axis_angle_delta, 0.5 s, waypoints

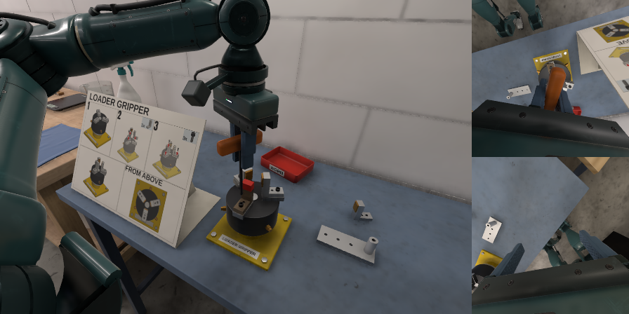R 346 -186 216, 0 -1 -100, -63 -77 0, 110. L 390 218 248, 0 -1 -100, 42 91 -1, 18. Base. Head 33 33. Camera 104 48 468, 70 45 -55, 54 -84 0

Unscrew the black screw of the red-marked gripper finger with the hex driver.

right position: 0.0 0.0 0.0
left position: 0.0 0.0 -2.8; rotation: -0.08 -0.08 0.99 0.1; gripper: 0.0
